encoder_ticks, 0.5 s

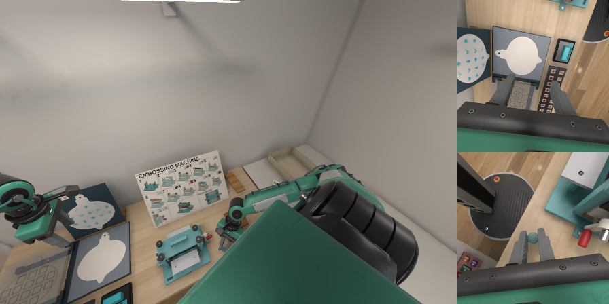R joints 11 59 -59 113 71 -51 108, 313 -218 55, -12 51 -85, 95 30 5, 17. L joints 101 33 -115 96 -82 70 -48, 608 157 333, 0 0 -100, -95 31 0, 59. Torso joints 865. Base. Camera 117 -59 843, 54 -52 -66, -69 -73 0
2170,2717,1379,3329,2854,1470,3279,17,3202,2420,738,3143,1111,2847,1504,59,865,0,0,2048

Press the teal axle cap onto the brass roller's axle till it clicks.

2223,2759,1369,3461,2720,1375,3244,0,3202,2420,738,3143,1111,2847,1504,59,865,0,0,2048
